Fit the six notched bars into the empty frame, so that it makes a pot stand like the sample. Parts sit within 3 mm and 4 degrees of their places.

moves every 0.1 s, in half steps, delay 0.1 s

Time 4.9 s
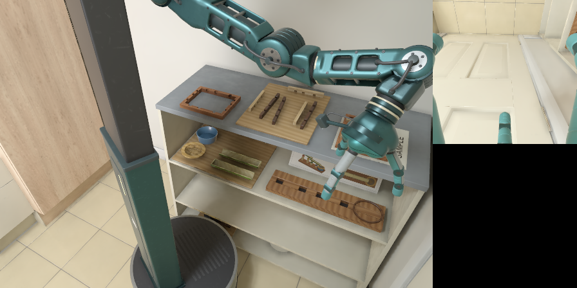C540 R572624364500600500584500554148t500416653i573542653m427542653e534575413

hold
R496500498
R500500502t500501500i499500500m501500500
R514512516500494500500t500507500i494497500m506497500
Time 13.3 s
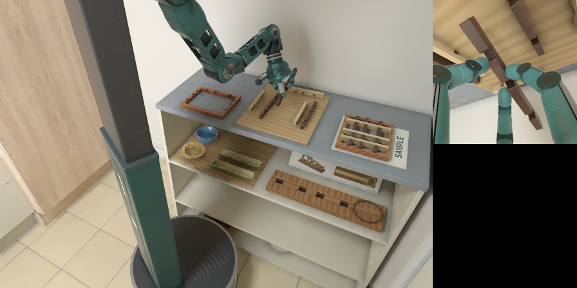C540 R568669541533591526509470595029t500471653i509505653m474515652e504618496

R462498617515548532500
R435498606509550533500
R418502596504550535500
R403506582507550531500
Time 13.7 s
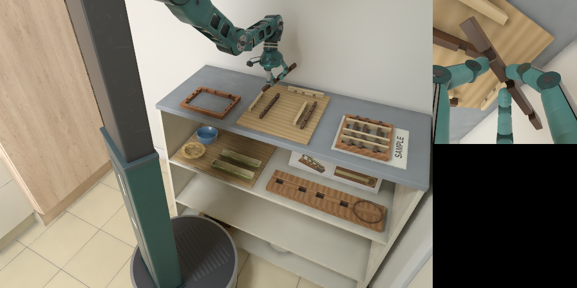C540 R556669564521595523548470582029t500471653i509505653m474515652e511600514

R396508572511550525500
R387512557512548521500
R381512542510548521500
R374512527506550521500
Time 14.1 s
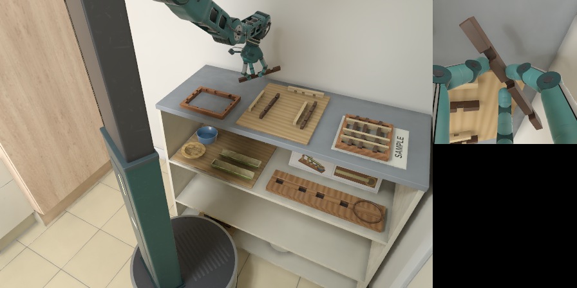C540 R532671577513597523578476557029t500471653i509505653m474515652e504602518

R374512515502550522500
R374512495500548522500
R380510473500546518500
R389506444503542514500
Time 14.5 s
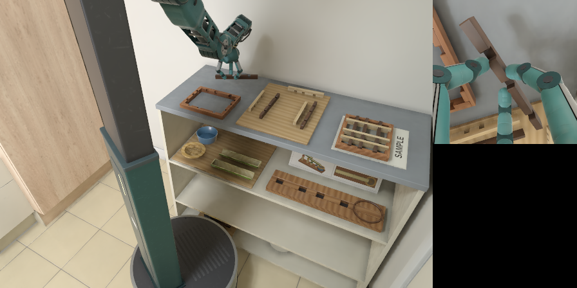C540 R506673576507598519596488526029t500471653i509505653m474515652e491615510

R403506423501538512500
R426514422485530512500
R448522438470522513500
R473526467473512509500
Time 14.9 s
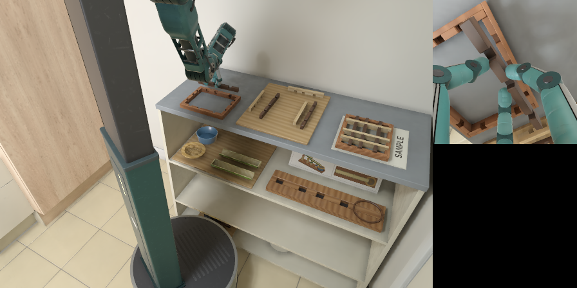C540 R489675561502600508600497504029t500471653i509505653m474515652e483624497

R491528491481504504500
R502518502
hold
hold
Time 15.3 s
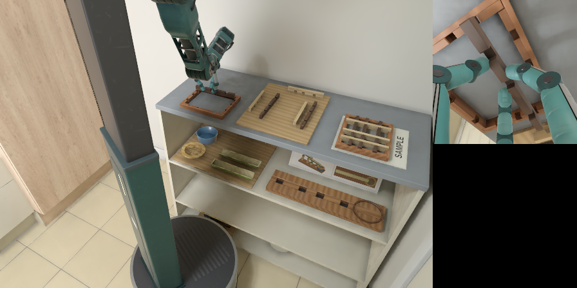C540 R488679560501600500600499503029t500471653i509505653m474515652e483624499

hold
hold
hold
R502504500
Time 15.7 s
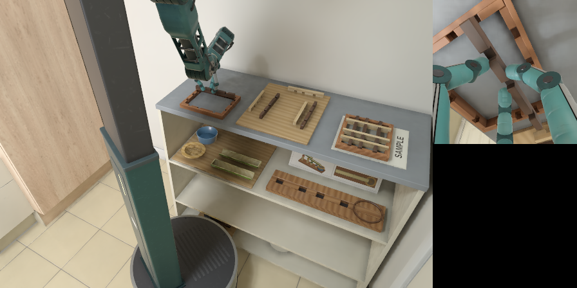C540 R488679560501600500600499503029t500471653i509505653m474515652e483624499

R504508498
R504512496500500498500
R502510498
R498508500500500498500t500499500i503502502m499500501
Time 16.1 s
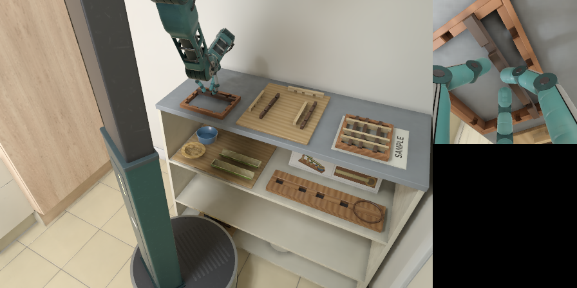C540 R489681560501600500600499503021t500472653i501500649m476514652e483624498

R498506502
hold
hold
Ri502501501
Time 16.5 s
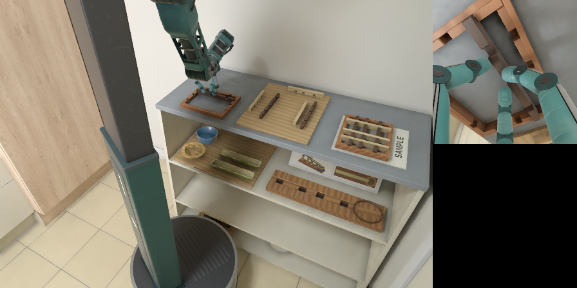C540 R489682560502600500600498503026t500471653i504503651m474515653e483624498

Rt500496500i505503502m497502500
Ri504502500
Ri504502500
Ri504502500
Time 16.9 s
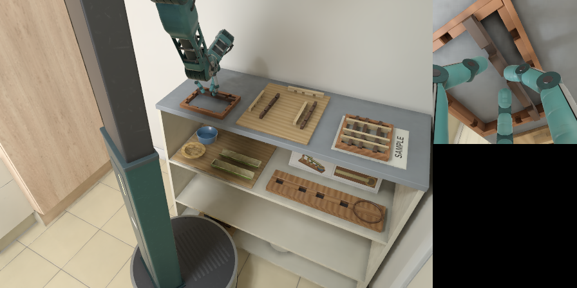C540 R489682560502600500600498503033t500467653i508505651m472516653e483624498

Ri504502500
Ri505503501
Ri506503501
Ri506503501
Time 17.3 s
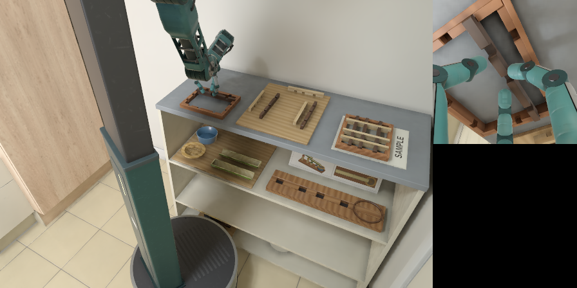C540 R489682560502600500600498503037t500467653i513508652m471516653e483624498

hold
hold
R500484500502500500500
R504470498504504498500
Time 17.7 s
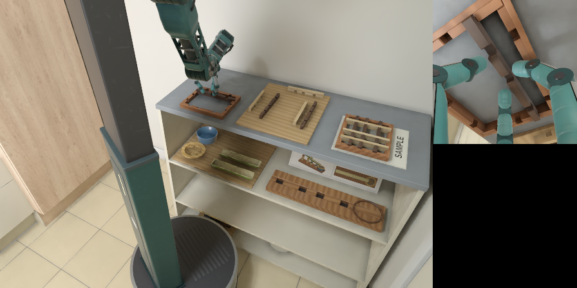C540 R489681560502600501600498503040t500467653i517510652m471516653e483624498

R530460499510518499500
R557460496512536499500
R577474480504550500500
R586492463494558503500
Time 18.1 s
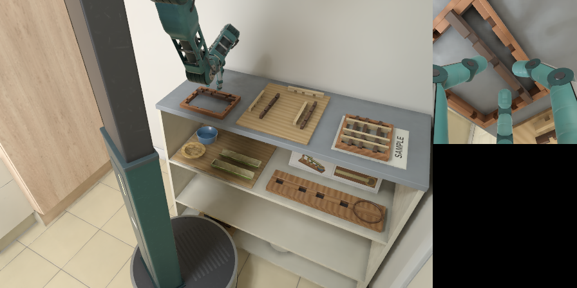C540 R499673558503600506598498480040t500467653i517510652m471516653e485626493

R591500459491564505500
R592500463494564503500
R592500465498564502500
R594500468500564500500
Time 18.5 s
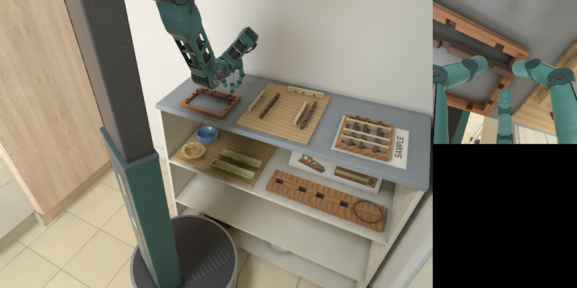C540 R518673550501600500578500438040t500467653i517510652m471516653e491626488

R594500468500566500500
R596500468500566500500
R594500468500564500500
R594502470500564498500
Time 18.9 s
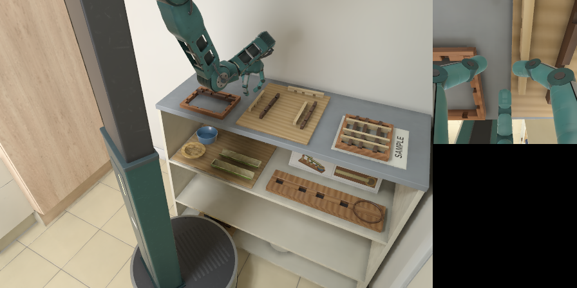C540 R538673543500600500541500409040t500467653i517510652m471516653e496626485

R594504470500564498500
R590508471500560500500
R560518480500540500500
R525526491498518498500
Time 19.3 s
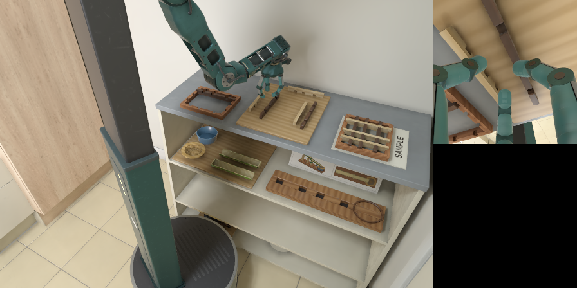C540 R555675538499600500501500400040t500467653i517510652m471516653e502624483

R504518498
hold
R498500502
hold
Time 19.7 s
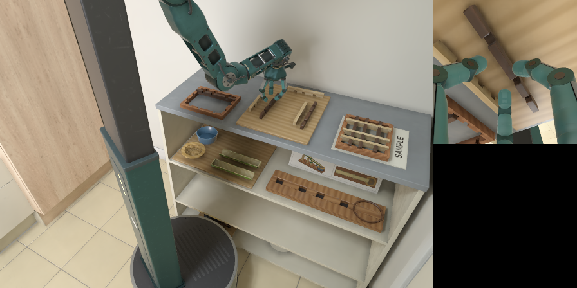C540 R556678537500600500499500400040t500467653i517510652m471516653e501624483

R500502500t500502500i510506500m501499500
R500510500
R500518502502498500500
R500522504
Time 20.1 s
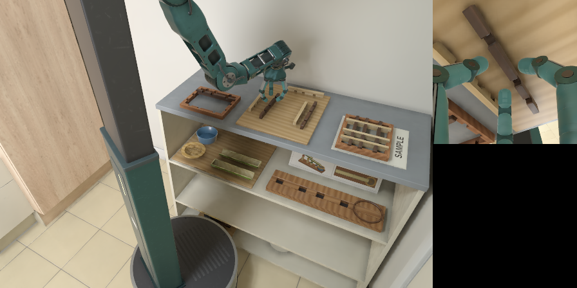C540 R556680538500600500500500400045t500469653i526515652m472516653e501624483

R500524502
R502522500
R502516498
R502508498
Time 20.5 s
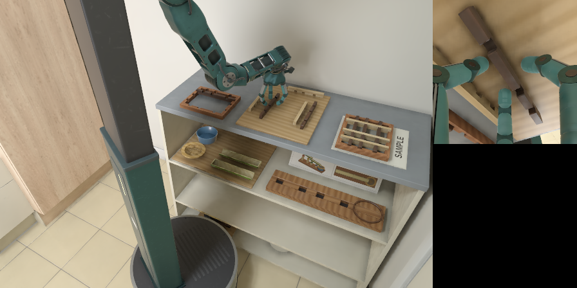C540 R556684538500600500500500400046t500469653i527516652m473516653e502624483

hold
hold
hold
Rt500508500i496498501m506497500
hold
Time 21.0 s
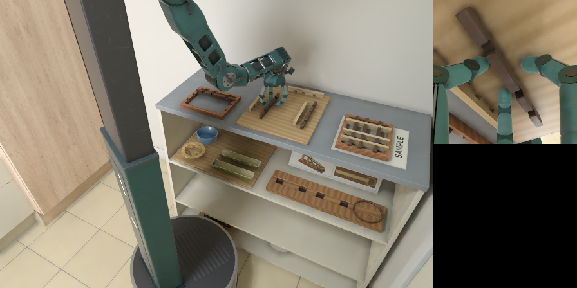C540 R556685538500600500500500400044t500471653i526515653m474515653e502624483

Ri496498501m506497500
Ri496498501
Ri496498501
Ri496498501
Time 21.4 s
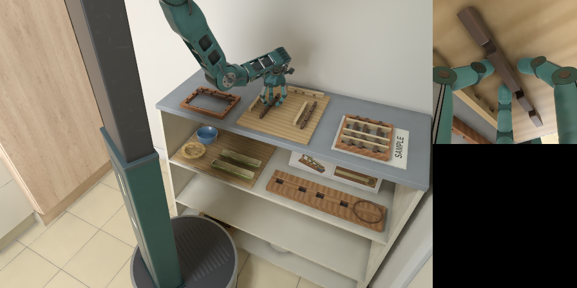C540 R556685538500600500500500400032t500477653i522513654m479512653e502624483

Ri496498501
Ri495497500
Ri494497499
Ri493496498
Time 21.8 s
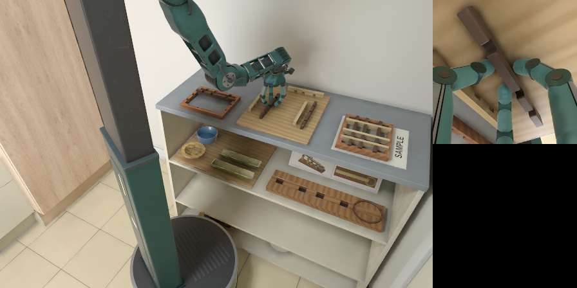C540 R556685538500600500500500400027t500477653i516509655m479512653e502624483

Ri493496498
Ri493496498
Ri493496498
Rt500499500i493496497m501499499
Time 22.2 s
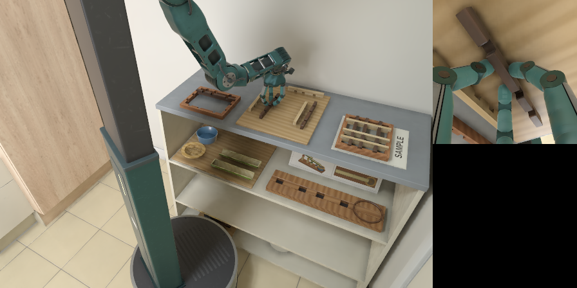C540 R556685538500600500500500400024t500477653i512507654m479512653e502624483

R500496500m502499498
R500484500t500500499
R498468500500498500500m503498498
R492450501500482500500t500502499
